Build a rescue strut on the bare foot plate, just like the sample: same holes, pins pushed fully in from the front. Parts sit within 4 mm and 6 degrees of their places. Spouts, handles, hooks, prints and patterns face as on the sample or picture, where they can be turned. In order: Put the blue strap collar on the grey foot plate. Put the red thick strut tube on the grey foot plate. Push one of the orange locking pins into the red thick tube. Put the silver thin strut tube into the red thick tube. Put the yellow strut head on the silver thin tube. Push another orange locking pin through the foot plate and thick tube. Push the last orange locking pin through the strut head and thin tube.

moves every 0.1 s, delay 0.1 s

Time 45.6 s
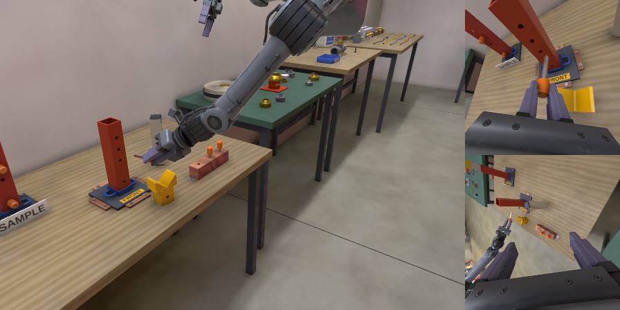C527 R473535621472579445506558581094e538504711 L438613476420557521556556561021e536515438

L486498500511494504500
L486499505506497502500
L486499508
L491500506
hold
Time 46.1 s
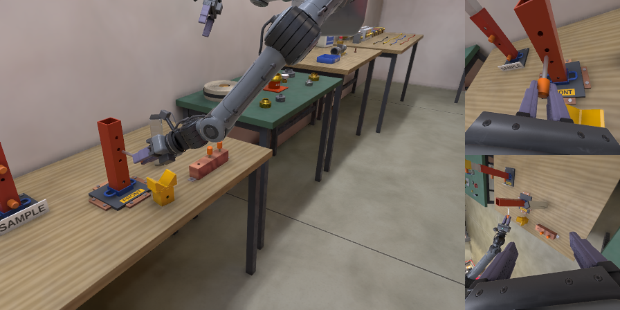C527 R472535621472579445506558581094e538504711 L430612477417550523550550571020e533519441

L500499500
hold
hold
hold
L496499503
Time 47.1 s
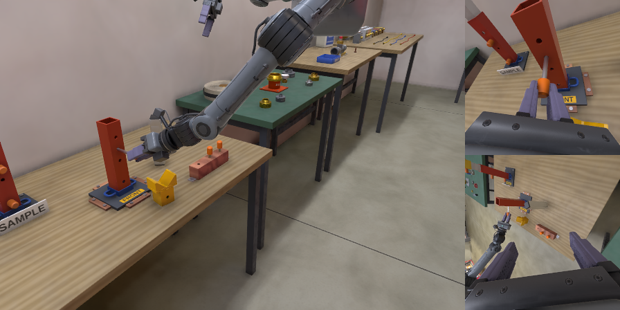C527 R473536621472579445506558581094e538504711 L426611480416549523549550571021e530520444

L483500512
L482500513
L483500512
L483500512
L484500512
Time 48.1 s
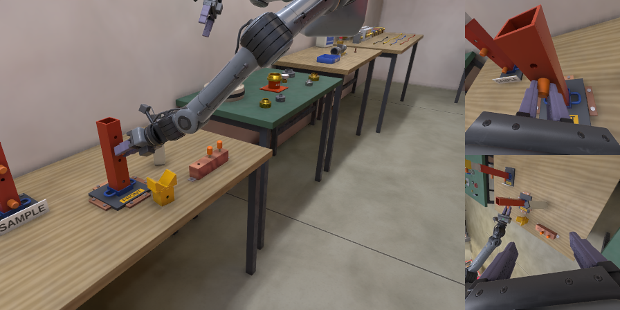C527 R473536621472579445506558581094e538504711 L414611488416550523549550571020e521523452

hold
L498500502
L502500499501501500516
L502500499
L502500499500500500500
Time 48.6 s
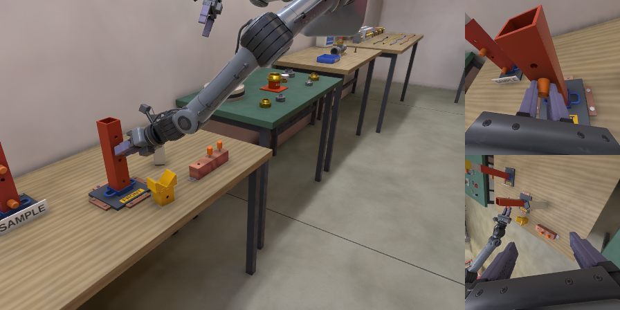C527 R473535622472579445506558581094e538504711 L415611488416550524550550571021e521522451

L501500499
hold
hold
hold
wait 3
L507500495
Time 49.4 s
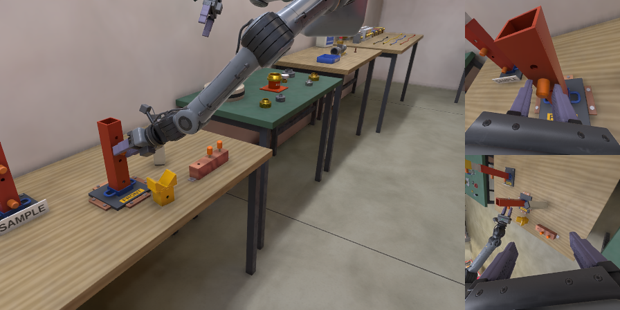C527 R473535621472579445506558581094e538504711 L415611488416550524550550571036e522522451

L515500490
L523501487501499499500
L527500488503497499500
L527497498505493497500
L526495511508489495533
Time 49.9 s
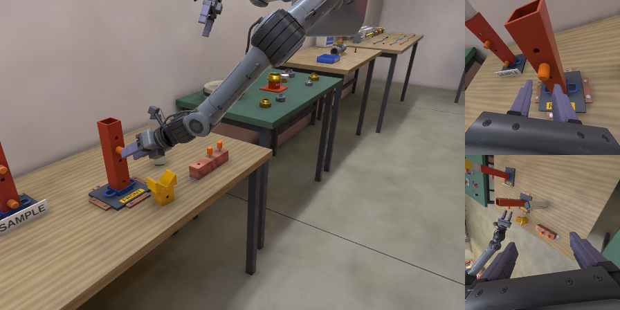C527 R473535621472579445506558581094e538504711 L426611482416550522548547574036e530520443

L523491526509488494500
L521489537509487493500e501495498
L515486544509487493500e493497504
L510484547508488494500e488500508
L505482548507489495500
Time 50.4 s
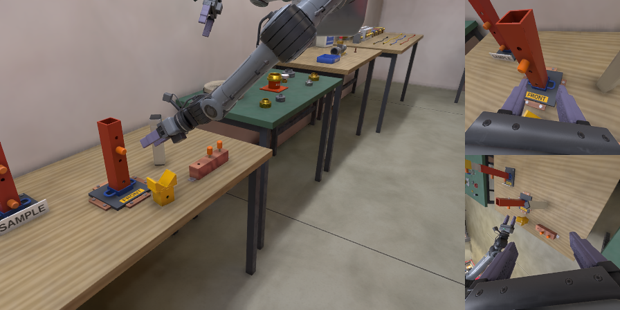C527 R473535621472579445506558581094e538504711 L437605500419557511532528590067e529518443

L501481548507490495500
L496481547507490495500
L493481547506490496500
L489481547506489496500
L486483545507488495500
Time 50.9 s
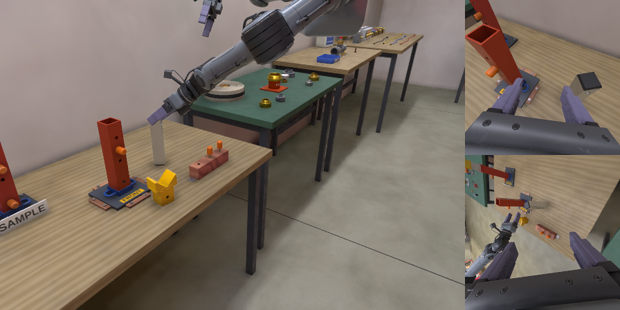C527 R473535621472579445506558581094e538504711 L435595527422563503515514598069e518524456

L482486542507488495500
L481492538507487495500
L485503528506488495500
L491513516504491496500
L496518506502495498500
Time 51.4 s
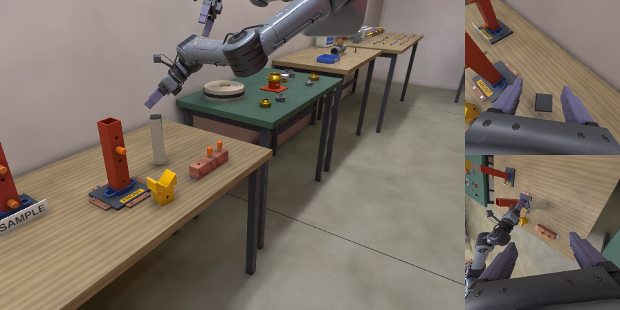C527 R472535622472579446506558581094e538504711 L426591546429570495493501600069e510536477

L498517501
L499511499
hold
hold
hold
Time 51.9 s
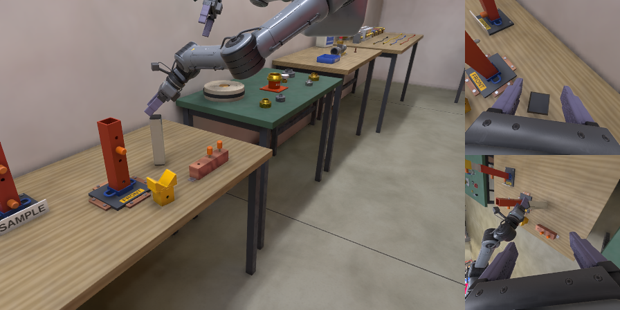C527 R473535621472579445506558581094e538504711 L425597547430571493490500600069e509536478

L501508500
L501516501
L501525501
L500529500
L500527500
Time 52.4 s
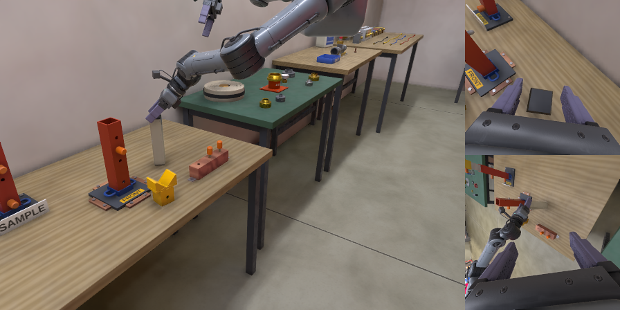C527 R473535621472579445506558581094e538504711 L426607547430571493490500600069e509537480

L500521500500500500460
L500515500500500500460
L500509500501500500460
L501504501501500500460
L500501500500500500460
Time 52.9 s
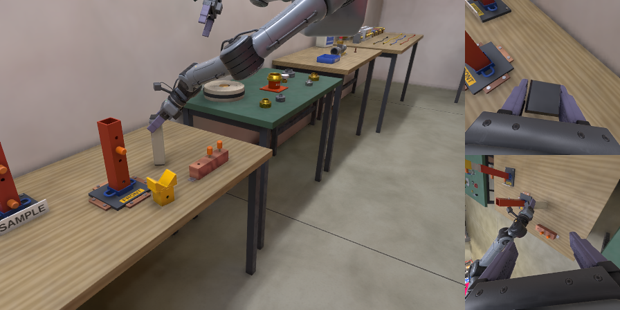C527 R473535621472579445506558581094e538504711 L426614547430571494490499600045e509538482

L500501500499500500490
L500501500500500500490
L500501499500500500490
hold
hold
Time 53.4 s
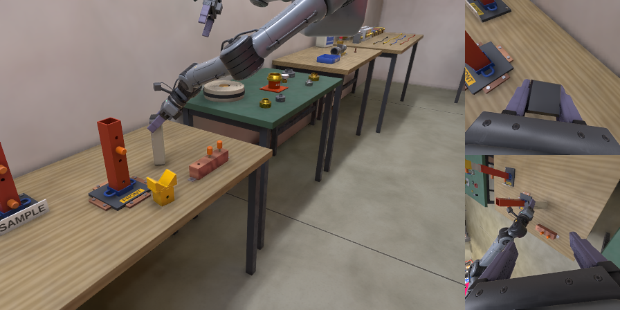C527 R473535621472579445506558581094e538504711 L426614547430571494490499600045e509538482

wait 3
L500492500
L500482499499501500500
L498469497500504499500
L497461493500507498500
L494455488499510497500
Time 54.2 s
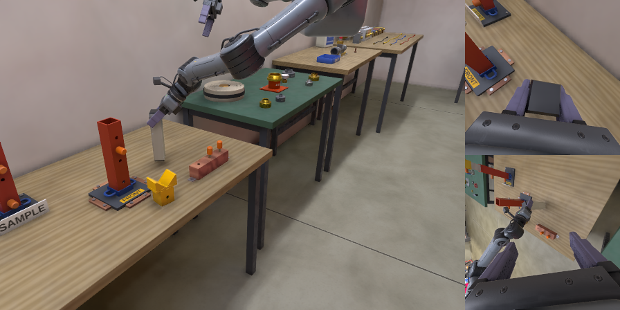C527 R473535622472579445506558581094e538504711 L426605546430572496495500600045e509535477

L492454483499512497500
L491455479500512497500
L490456476500511497500
L489456475500510498500
L489457475500509498500
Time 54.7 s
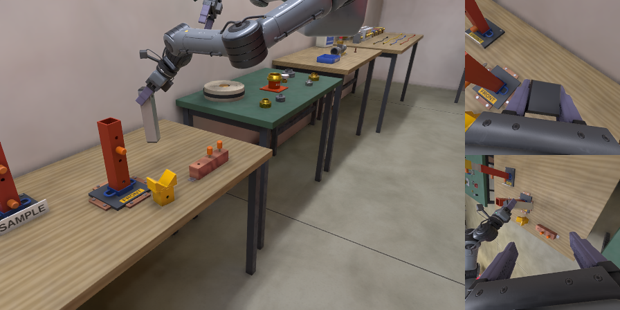C527 R473535621472579445506558581094e538504711 L421581536435575510516501599045e510523464

L489459474500509498500
L488459473500509499500
L487459472501508500500
L487459471501508500500
L487461471500508500500
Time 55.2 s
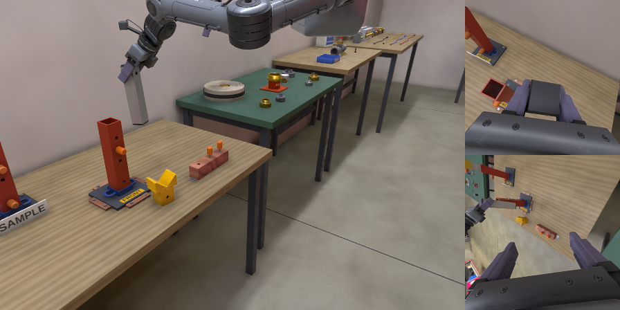C527 R473535621472579445506558581094e538504711 L415558521439576521532499595045e512511456

L486462470501508501500
L485464468501509502500
L485467467501509502500
L485476471502509503500
L487489475502509504500
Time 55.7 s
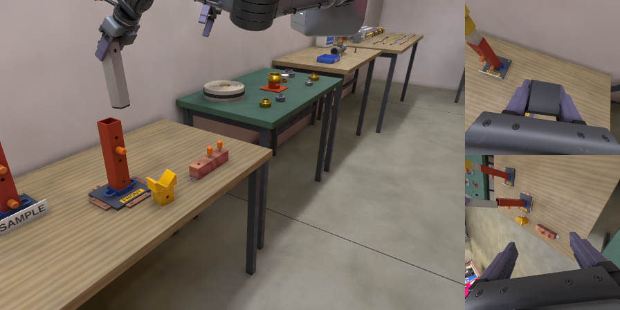C527 R473535621472579445506558581094e538504711 L407538504442574533548499588045e514502452

L491507482501508504500
L495520490500506503500
L498523496
L499519499
L499511499
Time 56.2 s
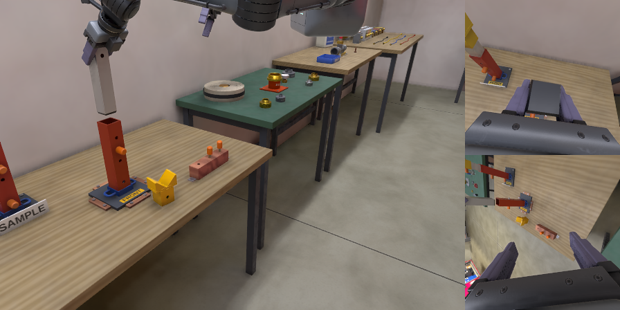C527 R473535622472579445506558581094e538504711 L404545497442571540557500582045e515505451

L500503500
hold
hold
L500505500501501500500
L500511500
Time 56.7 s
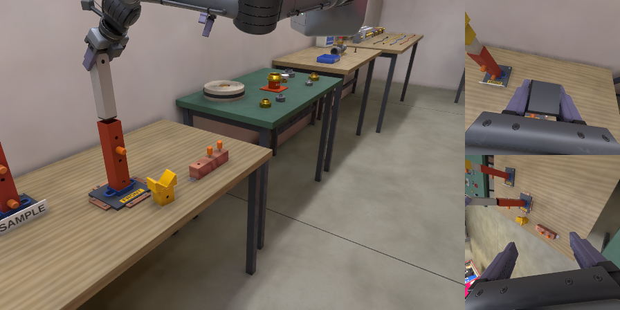C527 R473535621472579445506558581094e538504711 L404547497442571540557500582045e515506451

L500514500
L500514501
L500519500
L500523500
L500525501501500500500
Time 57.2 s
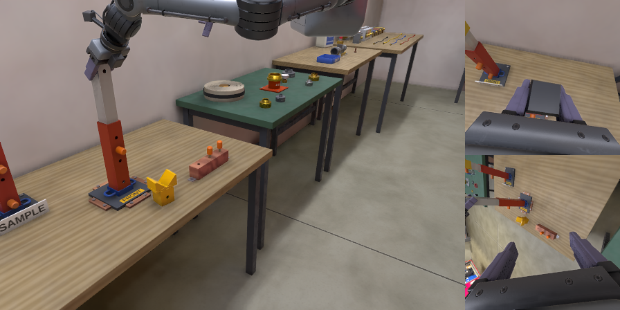C527 R473535621472579445506558581094e538504711 L404556497442571541557500582045e516510451

L500526500
L500524500
L500521500
L500516500
L500510500
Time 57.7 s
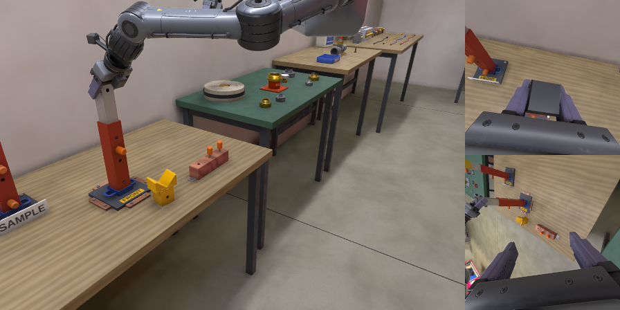C527 R473535621472579445506558581094e538504711 L404569497442571541557499582045e516515453

L500505500
hold
hold
L500501500500500500514
hold
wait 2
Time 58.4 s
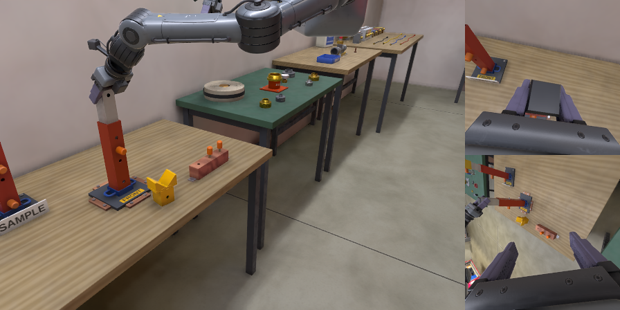C527 R473535621472579445506558581094e538504711 L404571497442570541557499582045e516516453

L500501500
hold
hold
hold
L500490500
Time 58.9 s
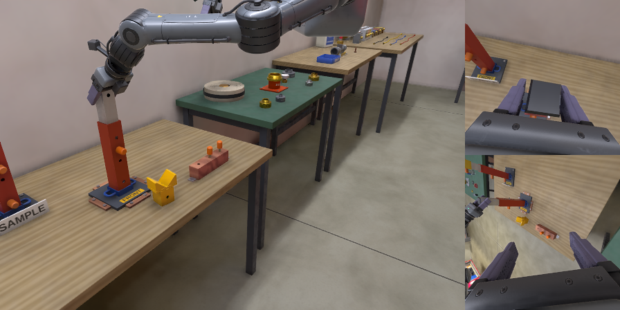C527 R473535621472579445506558581094e538504711 L404571497442570541557499582059e516516453

L500480500
L499470499
L501465499
L505469497
L511478493500501500535
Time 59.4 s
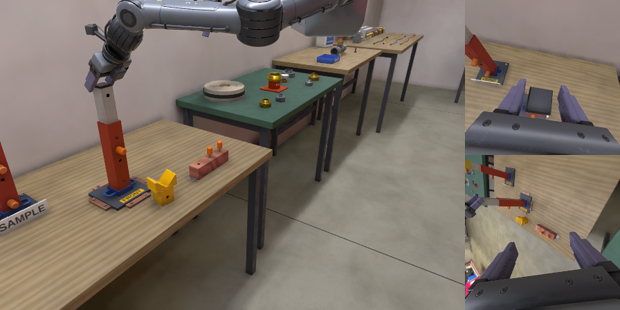C527 R473535621472579445506558581094e538504711 L404557497442570541557499582059e517510450

L524492487500503500500
L536505481500504500500
L542520480500503501500
L541530483501503501500
L537538487501503500500
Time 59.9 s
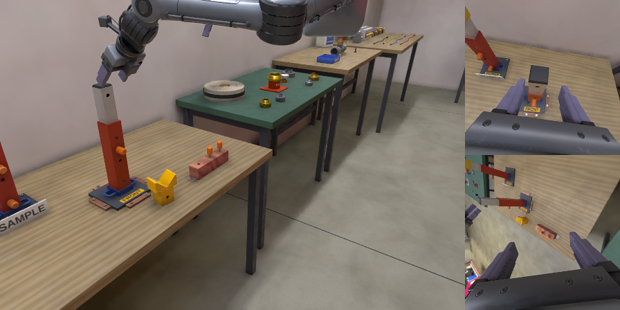C527 R473535621472579445506558581094e538504711 L421559488444570544561500579076e534511438

L532543490500503500500
L527547494500504500500
L523550497500503500500
L518552500500503500500
L515553503500503500500
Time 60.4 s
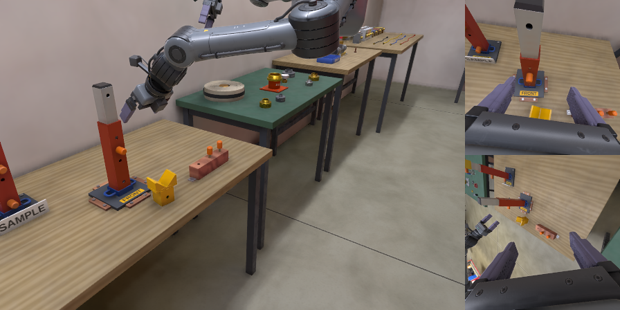C527 R473535621472579445506558581094e538504711 L436584484446570547566500575094e545518434

L511553505500503500500
L509554505499503500500
L506553505499503500500
L504548505500502500500
L502537503500501500500
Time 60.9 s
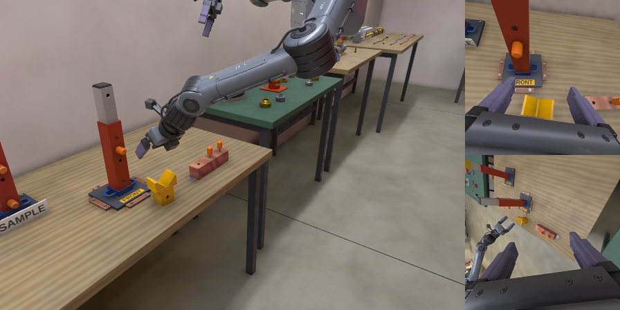C527 R473535621472579445506558581094e538504711 L442614487449570550570500571094e542530441

L500525500
L500512499
hold
L500500500
hold
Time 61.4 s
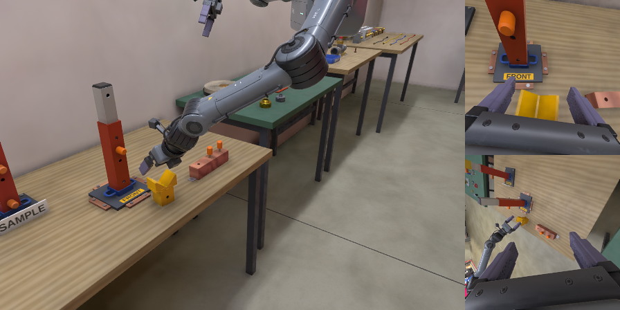C527 R473535621472579445506558581094e538504711 L442623487450570550571500571094e541533443

L499501500
L499507500
L500515500
L500525501500501499500
L500531500
L500528500
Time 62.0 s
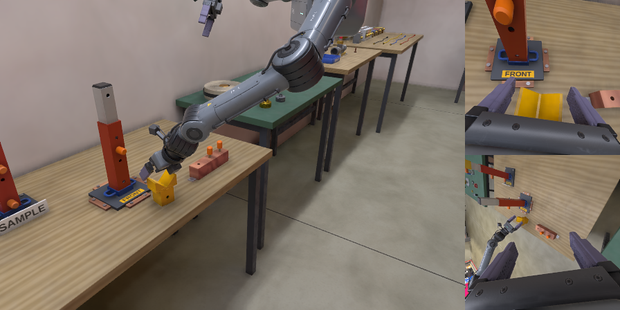C527 R473536621472579445506558581094e538504711 L442631487451571551571499570094e537538449

L501522500
L500515499
L500510500
L500505500
hold
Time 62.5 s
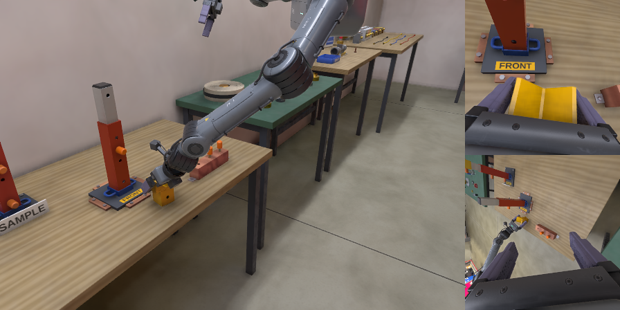C527 R473535621472579445506558581094e538504711 L442641487451571551571499570094e535542453

hold
L500500500499500500460
L500500500499500500460
L500499500500500500460
hold
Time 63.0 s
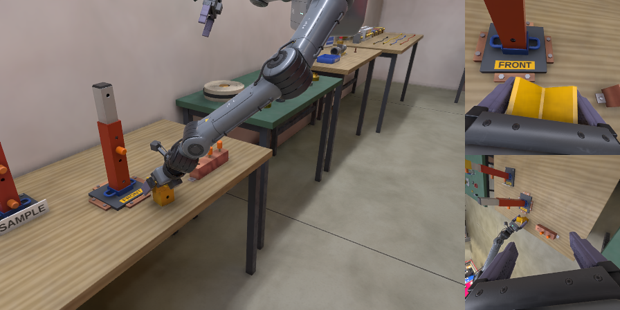C527 R473535621472579445506558581094e538504711 L442641487451571550571500570094e535542453

L500500500500500500460
L500500500500500500490
L500500500500500500490
L500500500500500500490
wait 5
L500491500
L500481500
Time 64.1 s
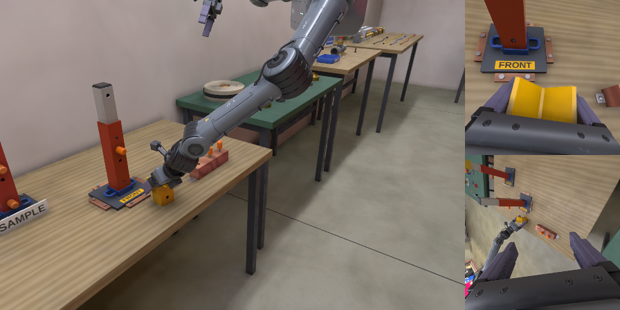C527 R473535622472579445506558581094e538504711 L442640488451571550571500570084e535541452

L498467498501498500500
L498456496502497499500
L498450494502497499500
L497448493503496499500
L494447494503495499500
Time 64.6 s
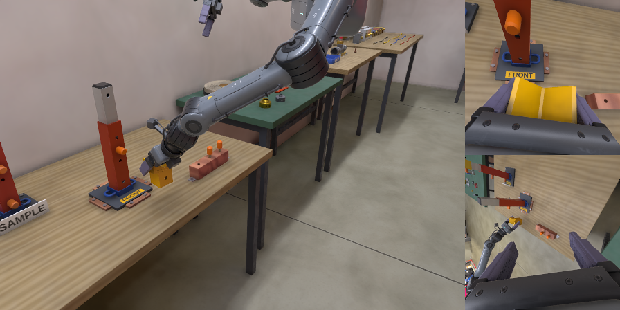C527 R473535621472579445506558581094e538504711 L441617485449570549567497574084e542530441

L493447494503496499500
L492447494503496499500
L491448495503496499500
L489448496502497499500
L487449498501497500500
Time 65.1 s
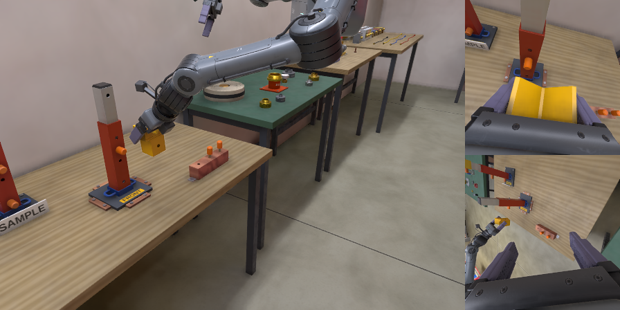C527 R473535621472579445506558581094e538504711 L437588483446569549561491579084e545519435

L484448499501497500500
L483450501501498499500
L480450503500498500500
L479452506500498500500e481485505
L477453508500498500500
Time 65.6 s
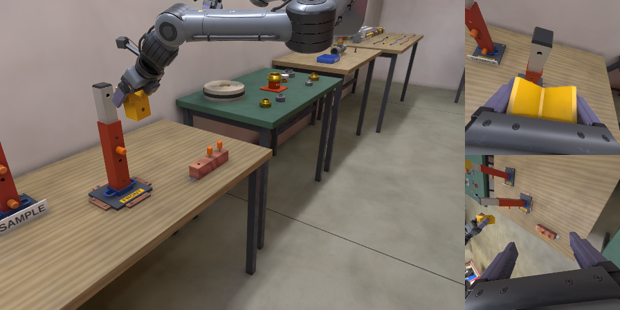C527 R473535621472579445506558581094e538504711 L427561484444569547557491582084e539511435

L474455510499499500500
L471459514498499500500
L468462517497499501500
L466469520496500502500
L467478521496501502500
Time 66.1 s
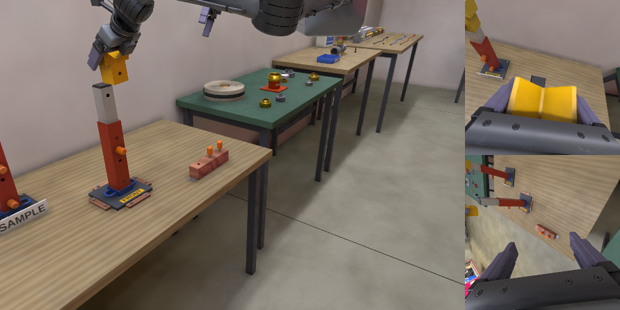C527 R473535621472579445506558581094e538504711 L411540492443570543556495583084e521504445

L474494518496501501500
L482507512496501501500
L492516506
L498517501
L500511499500500501500
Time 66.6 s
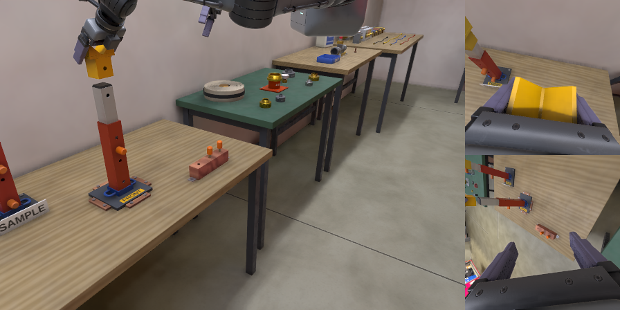C527 R473535622472579445506558581094e538504711 L402543498443571540557500582084e513503453

hold
hold
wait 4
L500498499
hold
hold
